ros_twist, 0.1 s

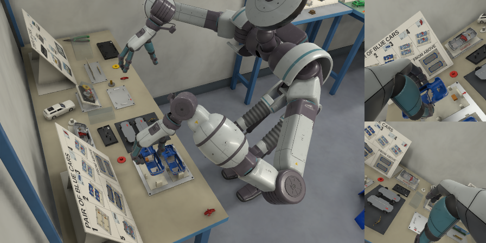R 668 -189 240, 0 0 -100, 100 0 0, 119, tips 21 -14 152, 30 130 154, 6 130 155. L 782 209 122, 0 0 -100, -100 0 0, 51, tips 22 -22 153, 34 -93 155, 10 -93 154. Base. Camera 1028 878 998, -35 -62 -70, -90 44 5

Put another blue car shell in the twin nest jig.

right_twist: {linear: {x: 0.000, y: 0.000, z: 0.000}, angular: {x: 0.00, y: 0.00, z: 0.00}}
right_gripper: {position: 0.119}
right_thumb: {thumb_x: 0.000, thumb_y: 0.000, thumb_z: 0.000}
right_index: {index_x: 0.000, index_y: 0.000, index_z: 0.000}
right_middle: {middle_x: 0.000, middle_y: 0.000, middle_z: 0.000}
left_twist: {linear: {x: -0.014, y: -0.044, z: -0.134}, angular: {x: 0.00, y: 0.00, z: 0.00}}
left_gripper: {position: 0.036}
left_thumb: {thumb_x: 0.000, thumb_y: 0.000, thumb_z: 0.000}
left_index: {index_x: 0.000, index_y: 0.000, index_z: 0.000}
left_middle: {middle_x: 0.000, middle_y: 0.000, middle_z: 0.000}
cmd_vel: {linear: {x: 0.000, y: 0.000}, angular: {z: 0.00}}
